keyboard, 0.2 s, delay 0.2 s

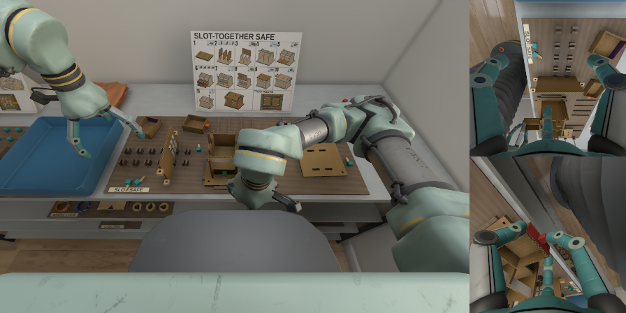R 43 469 183, 0 100 5, -88 3 -47, 48, tips 0 -45 146, 4 2 145, -39 23 146. L -323 363 327, 0 100 0, -50 0 87, 134, tips 0 75 147, 65 -37 146, -65 -37 146. Base. Head 0 54. Camera 561, 0 82 58, 100 0 0

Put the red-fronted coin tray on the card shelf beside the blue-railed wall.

R> r1 w7 x15
